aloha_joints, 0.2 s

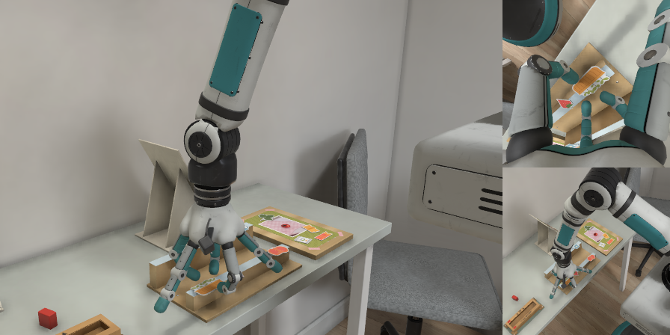R joints -18 51 109 0 20 29, 515 146 36, 0 0 -100, 98 -21 0, 46, tips 0 -31 132, 113 -37 129, 18 25 132, -18 25 132, -112 -36 130. Torso joints 777. Base. Camera -10 630 451, 65 -71 -28, -74 -68 2
[-0.309, 0.891, 1.899, 0.001, 0.346, 0.514, 0.29, 0.000, -0.031, 0.132, 0.113, -0.037, 0.129, 0.018, 0.025, 0.132, -0.018, 0.025, 0.132, -0.112, -0.036, 0.130, 0.777, 0.000, 0.000, 0.000]

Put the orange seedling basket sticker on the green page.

[-0.308, 0.897, 1.896, 0.002, 0.342, 0.514, 0.29, 0.000, -0.031, 0.133, 0.113, -0.037, 0.129, 0.018, 0.025, 0.133, -0.018, 0.025, 0.132, -0.113, -0.037, 0.128, 0.777, 0.000, 0.000, 0.000]
